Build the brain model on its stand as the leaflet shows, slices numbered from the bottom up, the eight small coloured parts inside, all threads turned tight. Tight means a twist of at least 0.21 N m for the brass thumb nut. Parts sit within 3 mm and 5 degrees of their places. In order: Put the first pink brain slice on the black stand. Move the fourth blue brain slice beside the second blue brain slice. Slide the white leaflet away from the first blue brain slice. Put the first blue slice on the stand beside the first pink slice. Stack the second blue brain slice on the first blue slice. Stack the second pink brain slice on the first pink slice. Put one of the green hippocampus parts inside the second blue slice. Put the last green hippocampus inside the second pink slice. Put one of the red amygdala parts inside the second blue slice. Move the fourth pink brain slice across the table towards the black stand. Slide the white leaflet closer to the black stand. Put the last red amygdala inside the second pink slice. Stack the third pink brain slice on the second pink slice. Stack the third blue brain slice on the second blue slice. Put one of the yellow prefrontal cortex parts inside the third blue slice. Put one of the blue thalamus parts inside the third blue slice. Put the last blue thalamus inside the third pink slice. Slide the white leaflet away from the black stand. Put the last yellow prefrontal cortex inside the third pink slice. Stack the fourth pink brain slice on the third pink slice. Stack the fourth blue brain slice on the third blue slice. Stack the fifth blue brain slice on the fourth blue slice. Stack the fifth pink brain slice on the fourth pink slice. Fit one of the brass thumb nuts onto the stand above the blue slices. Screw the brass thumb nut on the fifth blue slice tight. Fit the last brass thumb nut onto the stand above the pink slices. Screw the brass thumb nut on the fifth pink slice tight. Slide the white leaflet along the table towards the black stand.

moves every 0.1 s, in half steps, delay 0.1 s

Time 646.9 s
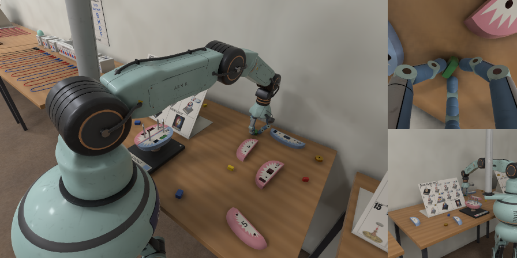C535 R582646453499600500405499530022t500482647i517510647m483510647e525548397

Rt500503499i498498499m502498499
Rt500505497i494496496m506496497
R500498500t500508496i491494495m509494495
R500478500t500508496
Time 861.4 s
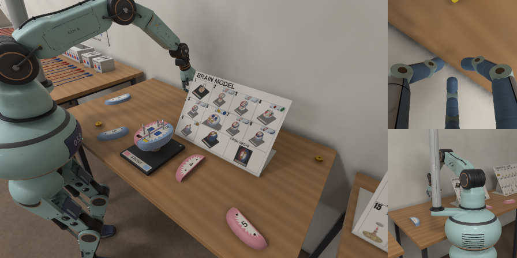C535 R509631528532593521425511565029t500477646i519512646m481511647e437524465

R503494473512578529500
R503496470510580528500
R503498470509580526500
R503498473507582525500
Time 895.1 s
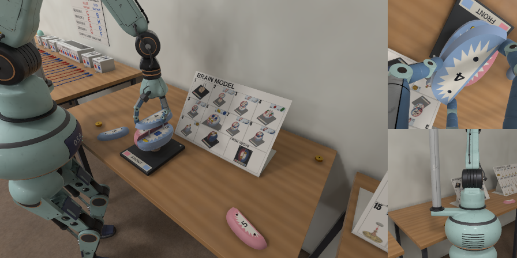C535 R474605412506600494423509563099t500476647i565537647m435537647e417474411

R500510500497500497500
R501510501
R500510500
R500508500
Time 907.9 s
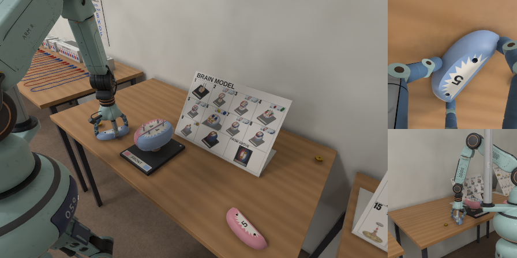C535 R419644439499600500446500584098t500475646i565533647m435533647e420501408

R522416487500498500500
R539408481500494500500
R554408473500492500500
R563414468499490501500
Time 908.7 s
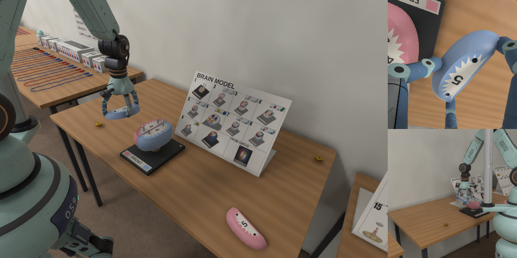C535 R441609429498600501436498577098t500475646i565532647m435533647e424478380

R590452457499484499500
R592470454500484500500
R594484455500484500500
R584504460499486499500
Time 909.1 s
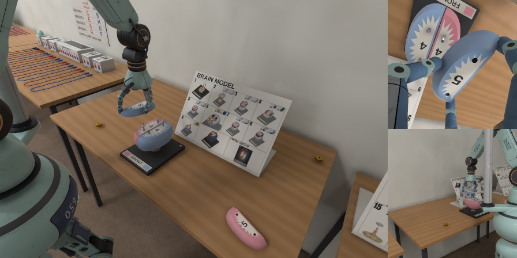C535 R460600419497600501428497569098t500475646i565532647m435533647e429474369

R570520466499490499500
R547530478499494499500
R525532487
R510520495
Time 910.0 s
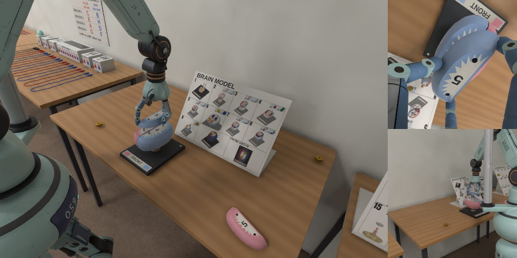C535 R474606413497600501423498564098t500475646i565532647m435533647e438478369

R497508500496498496500
R497508500
R497508500497500497500
R499510499
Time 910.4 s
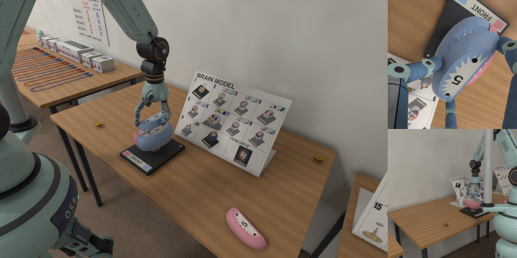C535 R473608412499600498423500563098t500475646i565532647m435533647e438478370

R499510499
R500510500
R500510500
R500510500
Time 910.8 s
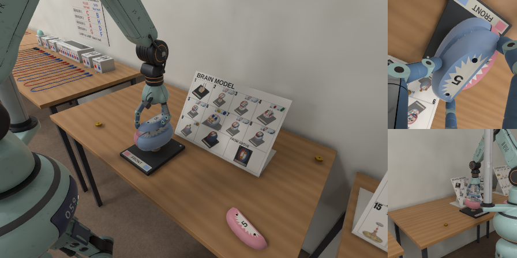C535 R473610412500600498423501563098t500475646i565532647m435533647e439480372

R500510500
R500510500
R500510500
R500510500
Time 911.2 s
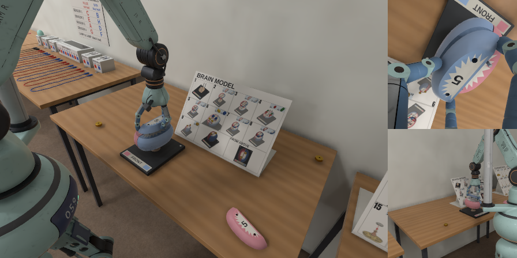C535 R473612412500600498423501563098t500475646i565532647m435533647e440480372

R499510499
hold
R501498501
R500496500
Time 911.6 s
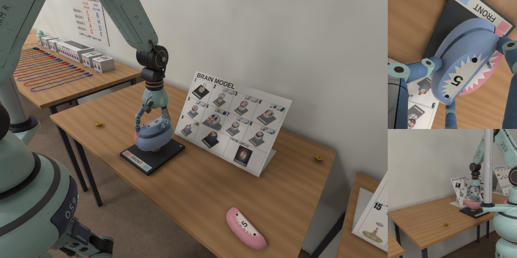C535 R473613412500600498423501563098t500474646i565532647m435533647e440481373

R500498500500500500500
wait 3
R500498500497500500500
R499496501491500498500
R499496501489500498500
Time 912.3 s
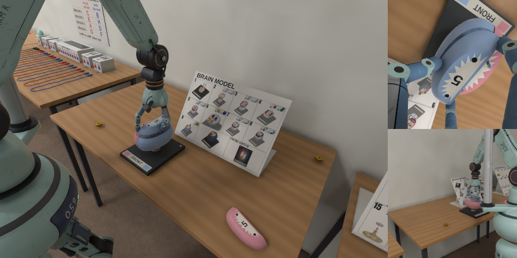C535 R473613412500600497423502563097t500474646i565532647m436533647e440481373

R499500501491500498500
R500506500
R500508500
R500506500
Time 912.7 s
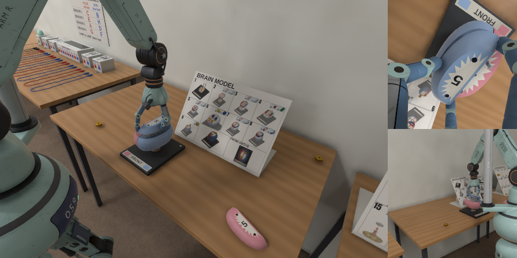C535 R473613412502600491423507563097t500474646i565532647m436533647e440482375

R500504500
hold
hold
R500512500
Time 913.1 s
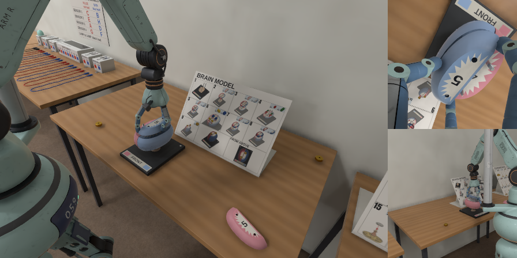C535 R473614412502600491423507563097t500474646i565532647m436533647e440482376

R500524500
R500520500
Rt500506501i499507499m499506500
Rt500511501i499511498m499510500
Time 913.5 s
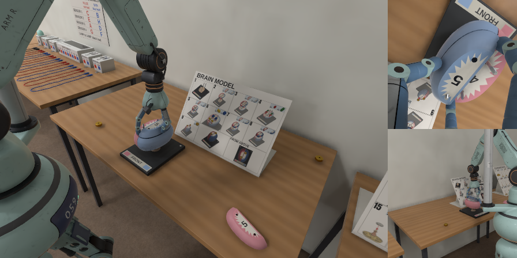C535 R473617412502600493423506563097t500474646i565532647m436533647e441484376

Rt500510501i499514497m501512500
Rt500515498i500506498m502511499
Rt500498499i504499500m502507500
Rt500491497i504495501m500501501
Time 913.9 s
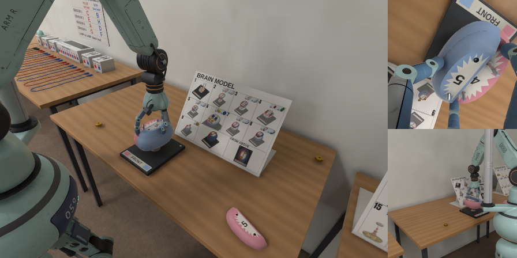C535 R474617412502600493423506564103t500478650i563545645m434544646e442484376

Rt500492497m498493502
Rt500491497i501497501m497487503
Rt500488500m498486503
Rt500491502m499486502
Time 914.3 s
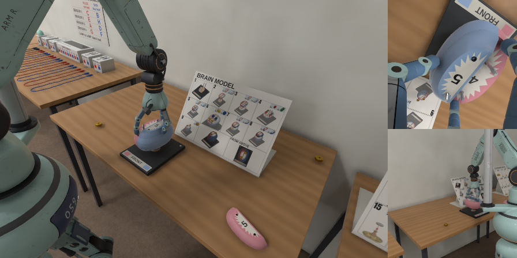C535 R473617412502600493423506563110t500469647i568540646m433543647e441484377

Rt500496502m499487500
Rm496492498
Rm497499497
R501504499m502506498
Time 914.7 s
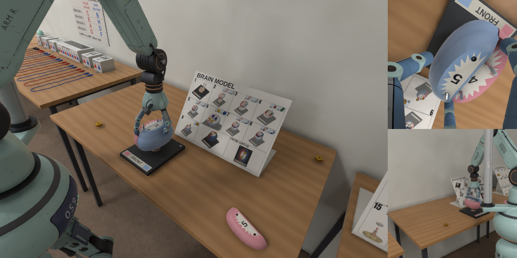C535 R473617412502600493422506563114t500461648i568539647m428532646e441484377

Rt500501500m506511499
Rm507510500
Rm509509502
R499498499m511506504
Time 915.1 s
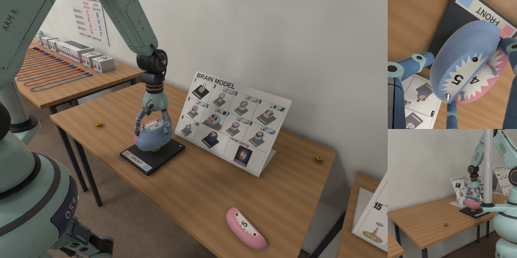C535 R473617412502600492423506563115t500462648i568539647m431541645e442484377

R499480499m509502504
R499458499m506496504
R499440501t500501499m498492502
R500438500t500503499m494494499
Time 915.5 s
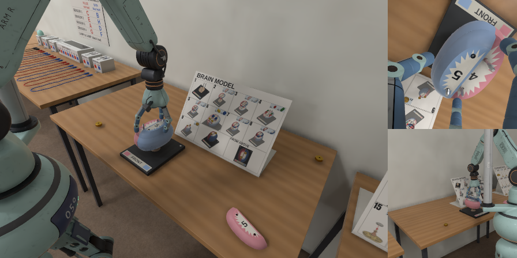C535 R473613412502600492423507563111t500462648i568539647m440545648e440482375

R500462500t500503499m494497498
R500488500m496500498
hold
Rm498500499
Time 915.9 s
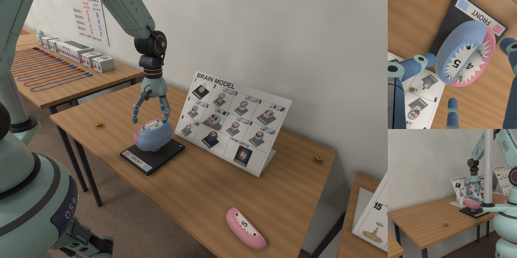C535 R473604412502600492423507563110t500465647i568539647m433539647e436478371

R501498499
R509490490500504500500
R521486476500510500500
R536492457501522499500
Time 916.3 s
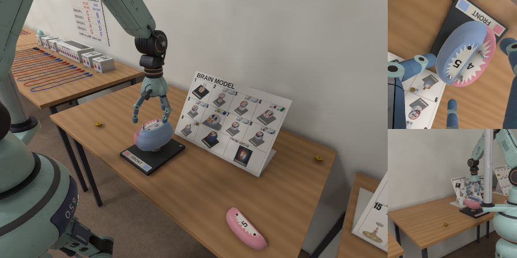C535 R475603411502600491424507565111t500466647i568539647m432539647e436477369

R549502442503534497500
R559512432503544497500t500501499
R564518426503550497500
R565522424503550497500
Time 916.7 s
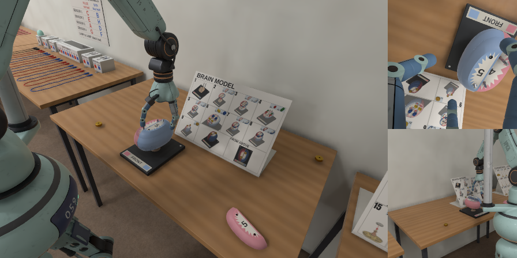C535 R484604400501600493441506580111t500466647i568539647m432539647e440477364

R564524423503552497500
R562526424503554497500
R564526426503554497500
R563526427503552497500
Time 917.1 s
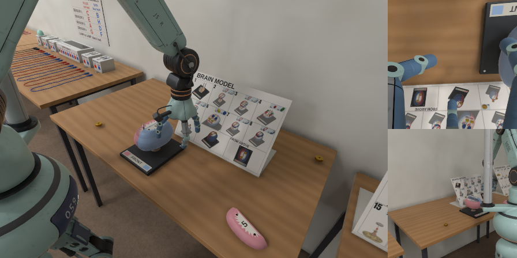C535 R498609384500600495477505597110t500467646i568539647m432539647e449480358

R562526424501552496500
R561528426501552496500
R563530427501552499500
R563530427501552499500
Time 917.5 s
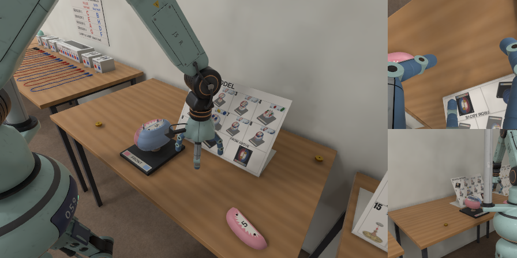C535 R512615368500600497516503599110t500467646i568539647m432539647e458486352

R564530426503554497500
R564532426503552497500
R561534426501550499500
R560536427503548500500
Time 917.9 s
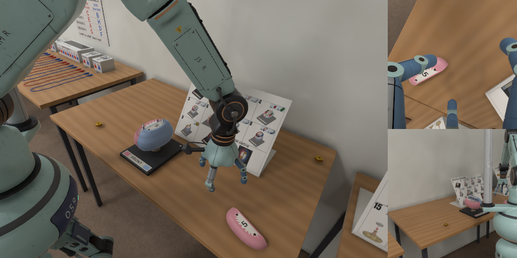C535 R527622350500600499557501582110t500467646i568539647m432539647e470497342

R559536432501546499500
R552538439501538499500
R543536449501528499500
R529534464500518500500
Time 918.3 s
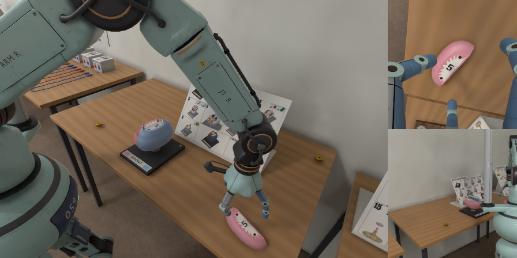C535 R539630336499600501580500560110t500467646i568539647m432539647e478508334

R517530478499510499500
R508518491
R503506497
R500500500
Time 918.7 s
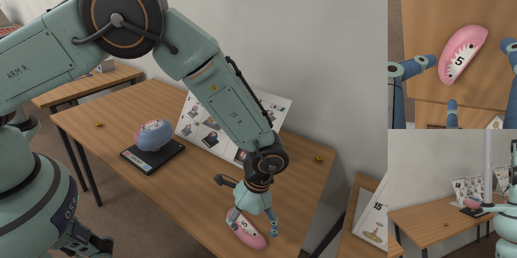C535 R543636332499600501584500555110t500467646i568539647m432539647e481512333

hold
R501504501
R501526501
R501548501
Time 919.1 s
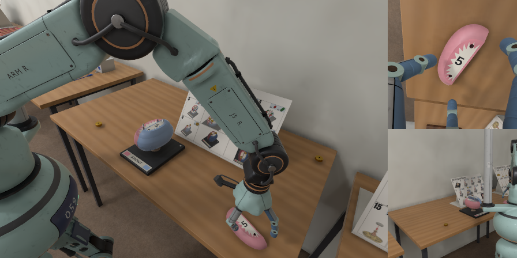C535 R543636332500600501584500555110t500467646i568539647m432539646e481512333

R501552501
R501542501
R500524500
hold
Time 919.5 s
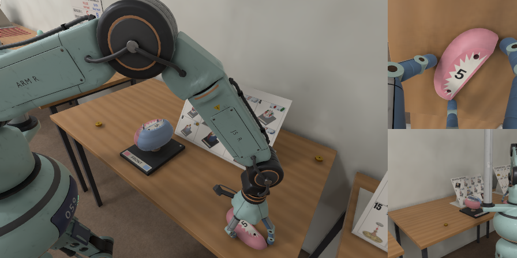C535 R543647332499600501584500555110t500467646i568539647m432539647e484520333

hold
Rt500501500
Rt500510500i497498500m503498500
Rt500513500
Rm503499500
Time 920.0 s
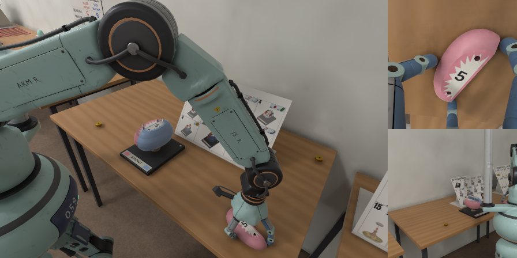C535 R543647332500600501584500555104t500472646i566538647m434538647e484520333

Rt500511499
Rt500514497
Rt500516494i499498500m501498500
Rt500515493i498496501m502495501
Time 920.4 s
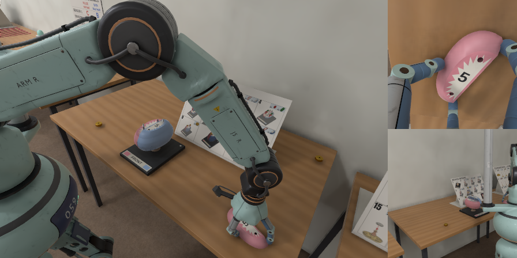C535 R543647332500600500584500555098t500480647i565539646m435540646e484520333

Rt500512493i498492502m502491502
Rt500509494i497488503m503486503
Rt500505495i497484503m503483503
hold
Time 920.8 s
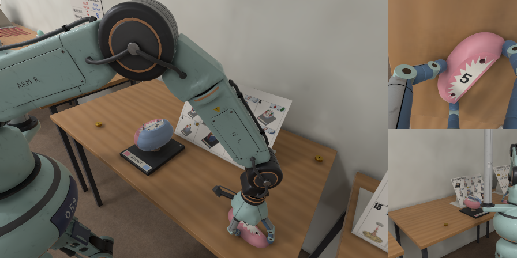C535 R543647332500600500584500555098t500481646i565540646m435539646e484520333

hold
hold
hold
R500498500
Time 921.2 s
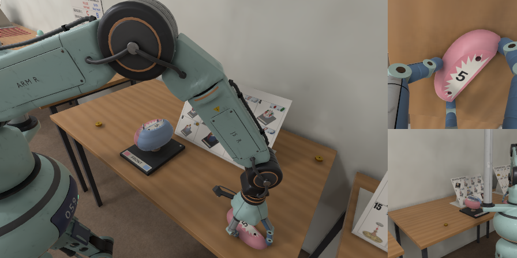C535 R543647332500600501584500555098t500476646i565535647m435534647e484520333

R500478500
R497456503
R481436521500504500500
R464428540500510500500
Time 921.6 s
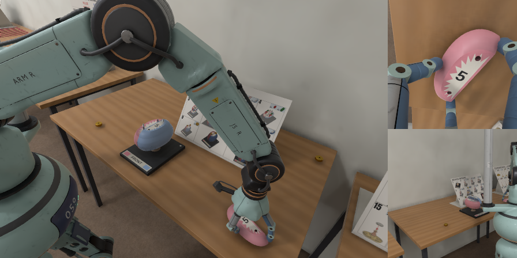C535 R542640333500600501584500555097t500476646i565534648m435534647e483516333

R449434559500520500500
R437444573500526500500
R432452576501530501500
R431454578501532501500
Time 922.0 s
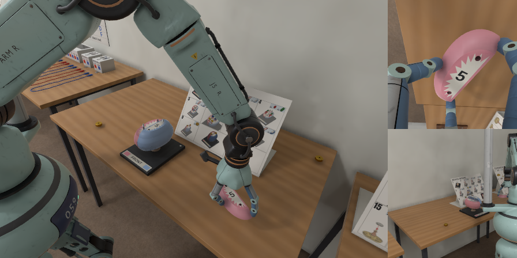C535 R530627346501600500591499541097t500476646i565534648m435534647e474501340

R431456578500534503500
R429458579500534503500
R429460579500534500500
R431460578500534500500
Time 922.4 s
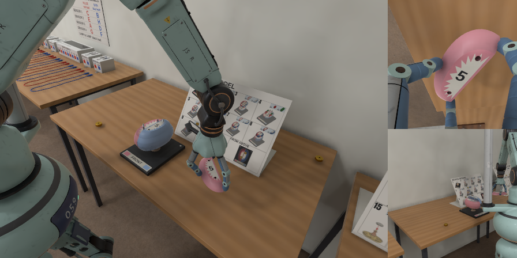C535 R515618363500600500599500517097t500476646i565534648m435534647e463489348

R429462579501536501500
R431464580501536501500
R432464579501534501500
R429466579501534501500
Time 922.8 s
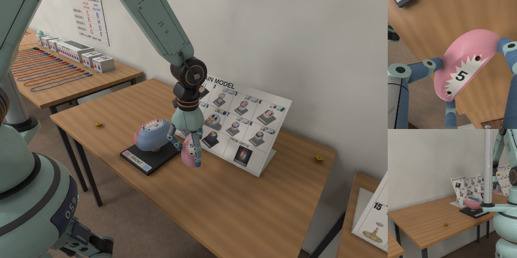C535 R500609380501600499600499490097t500476646i565534648m435534647e451481355

R429468579501534501500
R428468580501534501500
R429472582501536501500
R428476583500536500500
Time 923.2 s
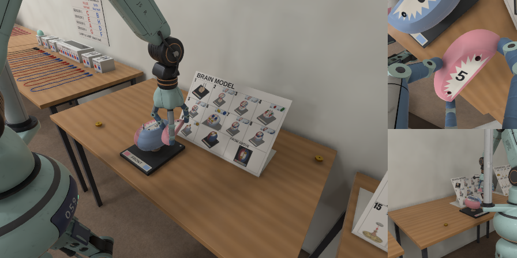C535 R484603396501600499594499465097t500476646i565534648m435534647e440475360

R427480582500534500500
R427488582501532501500
R435502576501528501500
R447518562501520501500
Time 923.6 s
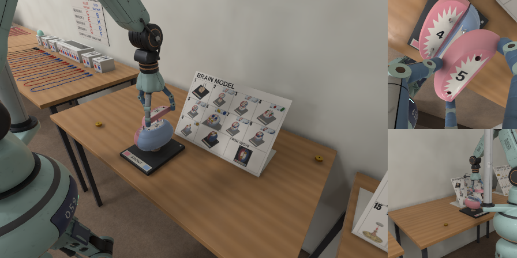C535 R469599414501600498582498443097t500476646i565534648m435534647e432474366

R467532540501512501500
R483536519
R493522507
R499506501
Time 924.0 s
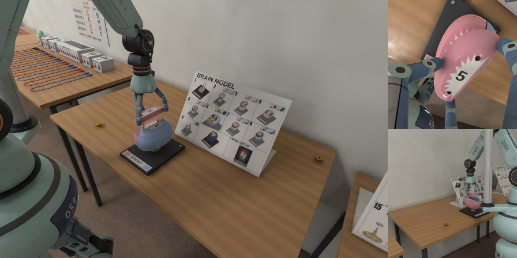C535 R462606421501600498577498437097t500476646i565534648m435534647e432477374

hold
hold
R500500500
R500504500
R501508499
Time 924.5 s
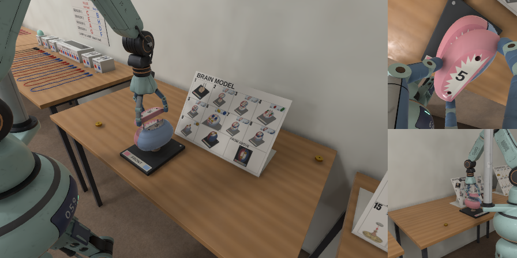C535 R462606421501600498578498437097t500476646i565534648m435534647e432477374

R501510499501498501500
R501510499
R501508499500500500500
R500508500
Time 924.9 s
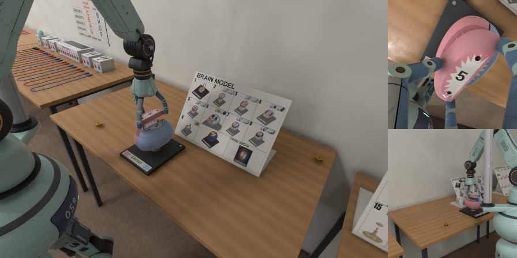C535 R462608421500600499578499437097t500476646i565534648m435534647e433478375

R499510501
R500510500
R500510500
R500510500
